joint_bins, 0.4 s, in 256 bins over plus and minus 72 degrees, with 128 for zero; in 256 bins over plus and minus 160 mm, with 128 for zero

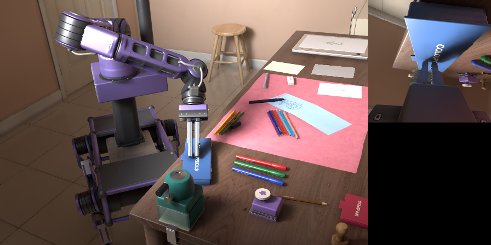R joints -153 -70 -111 118 -126 82 -61, 574 123 38, 69 -26 -67, 35 94 0, 6. Torso joints 13. Camera 1414 -106 634, -84 21 -50, 28 96 -7

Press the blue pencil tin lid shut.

131 137 140 134 140 133 125 216 128
